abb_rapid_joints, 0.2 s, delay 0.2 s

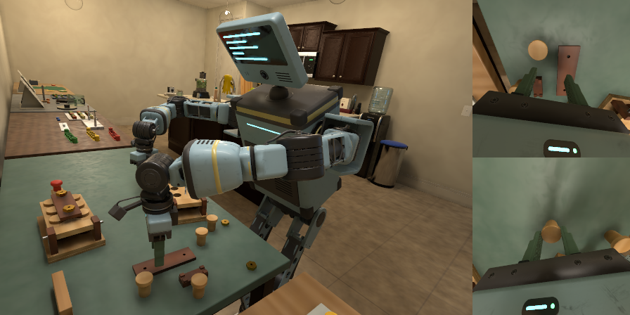R joints 113 68 -102 110 -94 79 -69, 450 -367 54, 0 0 -100, -93 -37 0, 36. L joints 120 17 -109 64 -76 77 26, 615 134 87, -1 0 -100, -30 -95 1, 55. Torso joints 436. Base. Camera 831 620 512, -64 -71 -31, -76 64 10
T_ROB_R: MoveAbsJ [113.2,67.7,-101.9,109.9,-94.3,78.6,-69.2], vmax, fine, tool0;
T_ROB_R: g_MoveTo 36.3;
T_ROB_L: MoveAbsJ [119.7,17.1,-109.5,63.6,-75.9,77.3,26.4], vmax, fine, tool0;
T_ROB_L: g_MoveTo 55.0;
Set_torso [435.7];
Set_base [0.0,0.0,0.0];

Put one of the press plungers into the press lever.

T_ROB_R: MoveAbsJ [113.2,67.7,-102.0,110.0,-94.3,78.5,-69.2], vmax, fine, tool0;
T_ROB_R: g_MoveTo 0.2;
T_ROB_L: MoveAbsJ [116.3,12.4,-108.5,47.1,-75.5,78.9,14.8], vmax, fine, tool0;
